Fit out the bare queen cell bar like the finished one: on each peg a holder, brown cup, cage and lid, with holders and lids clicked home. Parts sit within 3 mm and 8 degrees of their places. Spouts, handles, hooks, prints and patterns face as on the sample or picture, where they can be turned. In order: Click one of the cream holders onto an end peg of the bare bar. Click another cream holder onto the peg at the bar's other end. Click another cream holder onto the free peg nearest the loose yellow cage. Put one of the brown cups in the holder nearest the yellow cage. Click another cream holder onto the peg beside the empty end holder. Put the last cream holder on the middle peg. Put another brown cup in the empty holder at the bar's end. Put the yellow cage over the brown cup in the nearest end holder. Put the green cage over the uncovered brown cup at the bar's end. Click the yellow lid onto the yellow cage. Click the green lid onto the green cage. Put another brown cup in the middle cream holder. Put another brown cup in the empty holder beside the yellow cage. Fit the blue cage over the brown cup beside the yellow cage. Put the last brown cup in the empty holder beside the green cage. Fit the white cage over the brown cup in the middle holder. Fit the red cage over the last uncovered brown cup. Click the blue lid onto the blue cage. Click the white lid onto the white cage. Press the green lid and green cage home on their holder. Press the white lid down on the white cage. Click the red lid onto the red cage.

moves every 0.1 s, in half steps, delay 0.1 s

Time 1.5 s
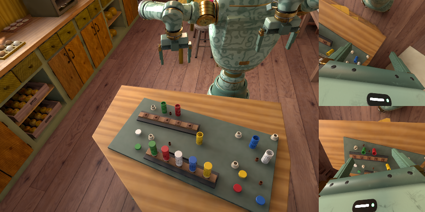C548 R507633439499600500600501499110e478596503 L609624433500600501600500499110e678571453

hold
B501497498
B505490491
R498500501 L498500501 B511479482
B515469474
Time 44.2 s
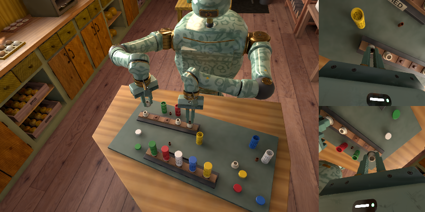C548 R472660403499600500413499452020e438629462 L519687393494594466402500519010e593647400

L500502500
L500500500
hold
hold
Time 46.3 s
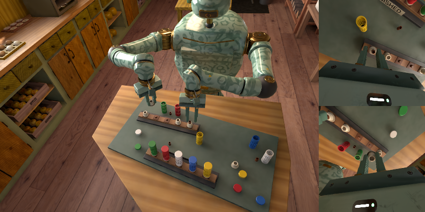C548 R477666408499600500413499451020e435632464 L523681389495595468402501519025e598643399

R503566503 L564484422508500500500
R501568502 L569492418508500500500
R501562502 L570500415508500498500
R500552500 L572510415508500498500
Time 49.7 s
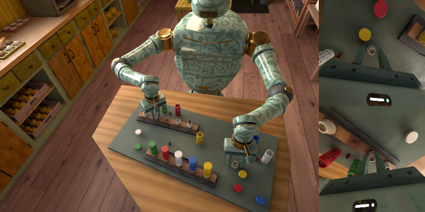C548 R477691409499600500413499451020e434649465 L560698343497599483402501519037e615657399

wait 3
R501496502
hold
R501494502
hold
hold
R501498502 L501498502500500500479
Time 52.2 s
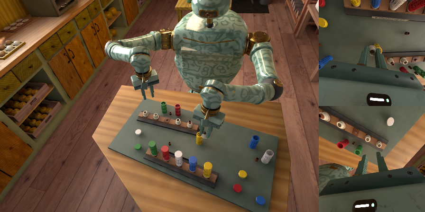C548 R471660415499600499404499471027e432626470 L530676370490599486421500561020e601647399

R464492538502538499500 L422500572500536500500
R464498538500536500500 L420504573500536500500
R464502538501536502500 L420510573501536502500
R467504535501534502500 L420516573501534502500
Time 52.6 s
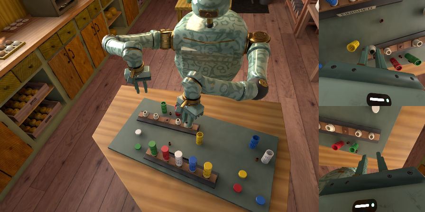C548 R462659424499600500400499502027e426624483 L510677387487599490442500582020e585648403

R472504530500528500500 L421522570501534502500
R479504521500520500500 L430526564500532500500
R488504514500512500500 L440528556500526500500
R496502508500506500500 L458530540501518502500
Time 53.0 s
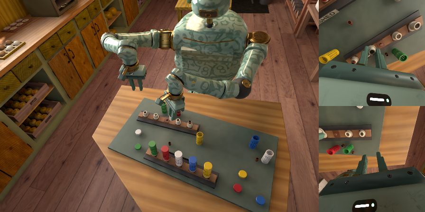C548 R458660429499600500402499517027e424625489 L496682399485599494461500592020e574651408

L474528525501512502500
L489516512
hold
hold
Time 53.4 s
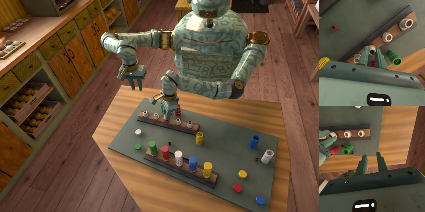C548 R458661429500600500402500519027e423625490 L491687404484599495467499595020e569655412

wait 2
L503506501
L504514501
L504516499
L502514499
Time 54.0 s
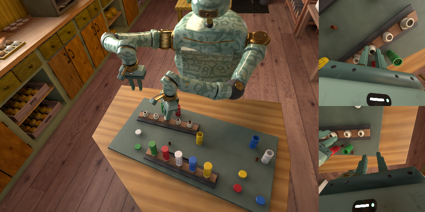C548 R458661429500600500402500519027e423625490 L492688404484599495467499594020e569656412

L501516502
L501524502e498524507
L498538501
R499500498 L497548499
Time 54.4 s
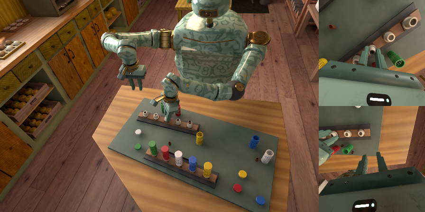C548 R458660430499600500402500519027e423625490 L492691404483598495467500594021e569660413

L497544499
L497542497
L499524498
L502506499
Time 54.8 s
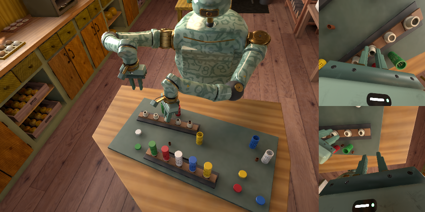C548 R458660430499600499402499519027e423625490 L492691404483598494467500594020e569660413

L502502499
hold
hold
L500502500
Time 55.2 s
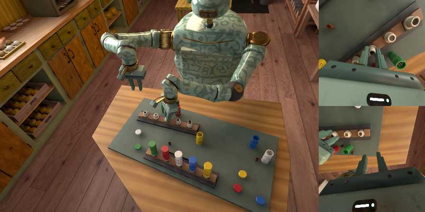C548 R458660429499600500402500519027e423625490 L492691404484599495467499594020e569660413

hold
L500498500
L502496499
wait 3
L502498499
L502500499498500501515
hold
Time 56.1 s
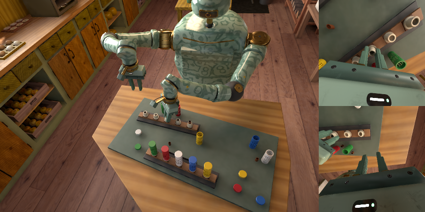C548 R457660429500600500402500519027e423625490 L492691404484599495467499594020e569659413

L501502502
hold
R503500501 L501496502
R511506503 L504480499
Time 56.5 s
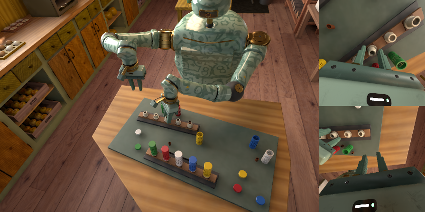C548 R458661429500600500402500519027e423625490 L492692404484599495467500594035e569660413

R522514504 L507462496500498500500
R543522503 L519454486
R566526505 L533456473500496500509
R585532505 L551462457502492499500
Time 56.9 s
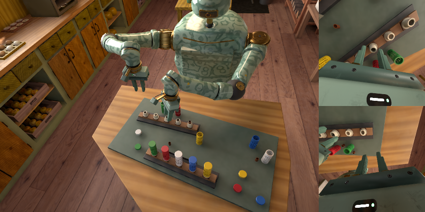C548 R464664430499600499402500519027e424626486 L495684402484599494466500594040e572654410

R592538507 L564468444502492499500
R588542506 L571472438500490500500
R575544506 L573478438500490500500
R554550506 L573486438500490500500
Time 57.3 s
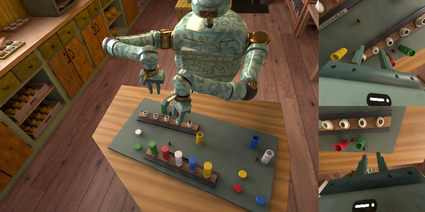C548 R483673431499600499402499519027e429627475 L508678390484599494460500591044e585651403

R533554504 L573494438500490500500
R515556502 L566502444499490498500
R504556501 L556510451499492498500
R501550502 L542514466
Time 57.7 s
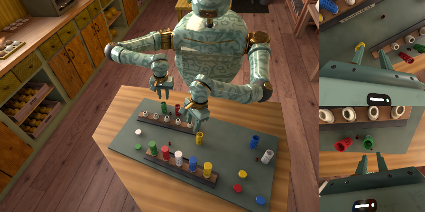C548 R489683431500600499402500519027e430632472 L521677378485599493454499589044e594651401

R501542502500500500500 L527516479500498500500
R501524502 L512510492500498500500
hold
hold
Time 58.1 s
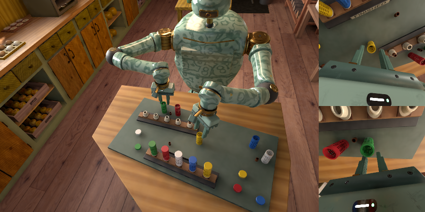C548 R489692431500600500402500519027e429638471 L528680373485599493452499588044e598653400

hold
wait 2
R500506500 L500508500
R500512500 L500516500
R501518502e500504500 L500524500e497526505
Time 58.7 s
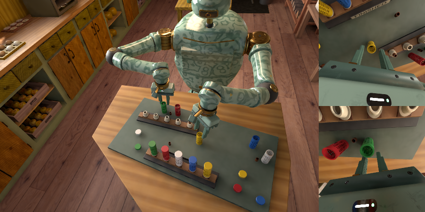C548 R489692431500600499402500519027e429638472 L528681373485599492452500588044e598654400

R501518502 L501526502
R500512500 L501526502
R500508500 L501522502
L500516500
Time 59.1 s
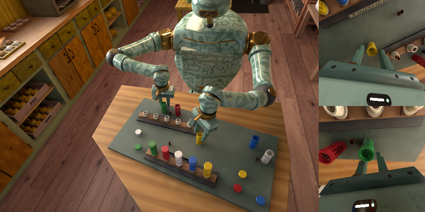C548 R489696431500600500402500519027e429640471 L528687373485599492452500588044e598660401

L500510500
R501500502
hold
hold
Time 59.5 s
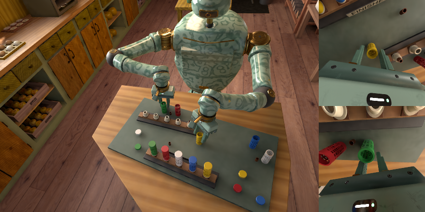C548 R489697431500600500402500519027e429640472 L527689373485599492452499588044e598661401

hold
R501498502500500500481 L501498502500500500482
hold
hold
L500498500500500500497
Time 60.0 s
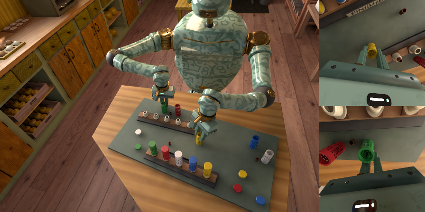C548 R489696431500600500402500519010e429640472 L527689373485599492452499588027e598661401

hold
R500500500500500500497 L501498502
R500486500 L501488502498500501496
R500462500 L502470499498500501509
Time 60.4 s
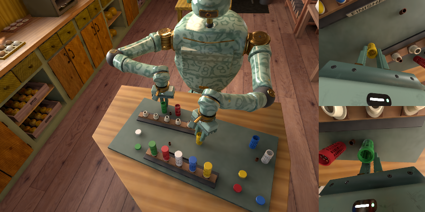C548 R489696431500600500402500519010e429639472 L527688373485599492452500588027e598660401

R500434500 L502452499500500500500
R497416499 L501438502
R487418492 L501430502
R469434480 L501428502
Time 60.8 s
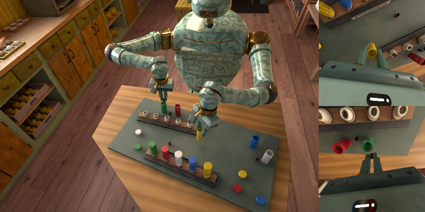C548 R488680430500600499402500519010e430630473 L528676373485599492452500587027e598651400

R448458466 L499434511
R428482451 L498440528500502500500
R420506445 L500454552500504500500
R421522449 L502468581500506500500
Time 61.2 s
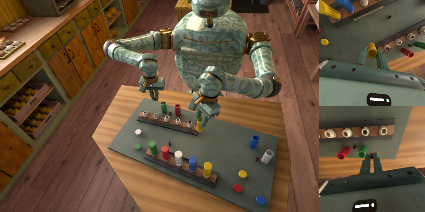C548 R474675421500600500402500519010e428630476 L527663378485599492453500588027e599641399

R437532459 L503482585
R458534473 L502492568502504499500
R479528486 L502500541
R492514494 L502502518
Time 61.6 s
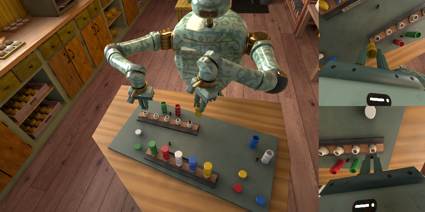C548 R464682414500600500402500519010e427635476 L528661392485599492455500589027e602637399

hold
hold
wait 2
R501506502
R503514501
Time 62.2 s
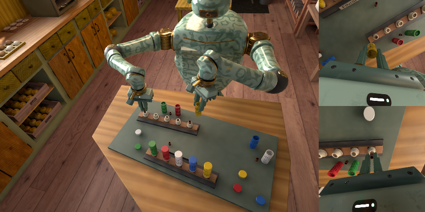C548 R464682414499600500402499519010e427636476 L528661393485599493455500589027e602637399

R503516501
R501514502
R501516502
R501520502
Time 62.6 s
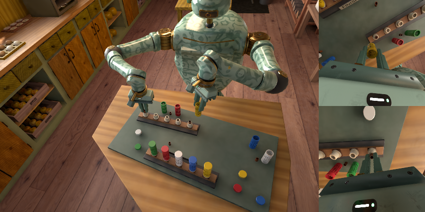C548 R464686414499600500402499519010e427638476 L528661393485599493455500589027e602637399

R501520502
R501520502
hold
hold
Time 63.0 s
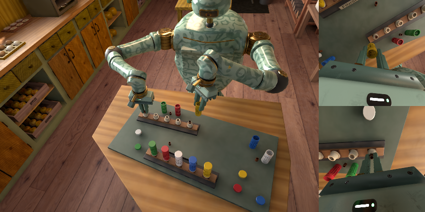C548 R464687414499600499402499519010e427639476 L528661393485599493455500589027e602637399

R501508502
R501500502
hold
R501498502
hold
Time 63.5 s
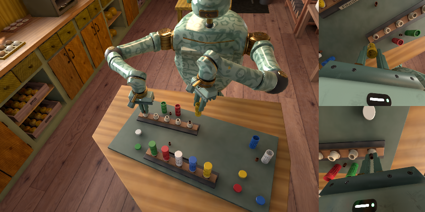C548 R464687414499600500402499519010e427638476 L528661393485599493455500589027e602637399

hold
hold
R500496500
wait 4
R500500500500500500515
hold
hold
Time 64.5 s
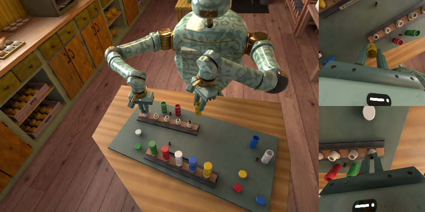C548 R464687414499600500402499519025e427638476 L528661393485599493455500589027e602637399

hold
R503498501 L498500501
R503486503 L484508501
R506474505498498501500 L467518502
R514466506496494501500 L459528502e458530507
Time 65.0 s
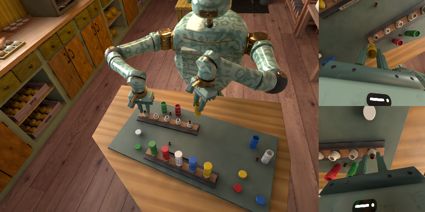C548 R464685414499600500402499519025e427637476 L525663393485599493455500589027e598638399

R526464511494488502519 L461534504
R543466516492482500500 L475538501
R557470520489476499500 L492536500
R564478524487474500500 L501522502
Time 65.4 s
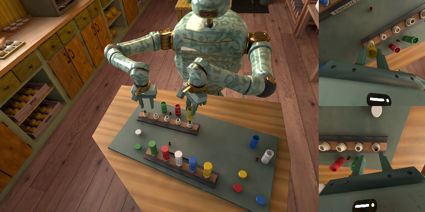C548 R469679416499600496401499511044e427634476 L519669393485599493455500589027e593644400

R564488524487474500500
R557498522487476500500
R550508520489480499500
R538514513493486498500
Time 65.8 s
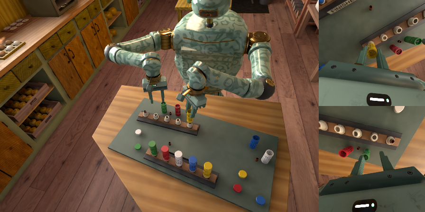C548 R482676421500599486400499492044e428634474 L519672393485599493455500589027e593646400

R521514508496490499500
R510510505
hold
hold
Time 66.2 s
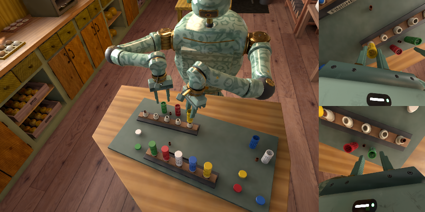C548 R488679423502598482401499484044e429636473 L519672393485599493455500589027e593646400

hold
R500506500 L501508502
R500516500 L501518502
R500524500 L501522502
R501526502 L503520501
